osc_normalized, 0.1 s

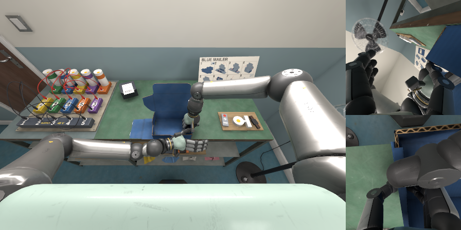R 499 -110 19, 1 0 -100, -1 100 0, 6, tips 0 -11 144, 23 11 145, 0 12 145, -23 12 146. L 389 -126 112, 35 -91 -22, 83 41 -38, 113, tips 0 62 147, 23 -68 146, 0 -68 147, -23 -68 146. Base. Head 0 54. Camera 125 1 680, 58 0 -81, 0 -100 0

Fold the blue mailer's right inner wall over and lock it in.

[0.001, -0.002, -0.001, 0.000, 0.000, 0.000, 1.00, 0.000, 0.000, 0.000, 0.000, 0.000, 0.000, 0.000, 0.000, 0.000, 0.000, 0.000, 0.000, 0.001, -0.003, -0.001, 0.000, 0.000, 0.000, -0.94, 0.000, 0.009, -0.003, 0.000, 0.000, 0.000, 0.000, 0.000, 0.000, 0.000, 0.000, 0.000, 0.000, 0.000, 0.000, 0.000, 0.000]
